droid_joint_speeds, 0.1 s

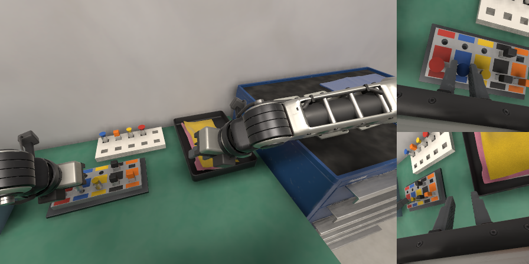R joints 93 62 -105 138 48 -55 -80, 411 -139 130, 56 32 -76, -5 -91 -42, 29. L joints 102 45 -123 118 -131 57 87, 484 174 70, 54 -3 -84, -5 -100 0, 21. Torso joints 402. Base. Head -20 40. Camera 120 -29 465, 72 -26 -64, -34 -94 0

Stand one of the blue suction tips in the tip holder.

[0.00, 0.00, 0.00, 0.00, 0.00, 0.00, 0.00, 0.74, -0.07, -0.02, 0.00, -0.03, -0.07, -0.02, 0.03, 1.00, 0.000, 0.000, 0.000, 0.00, 0.00, 0.00]
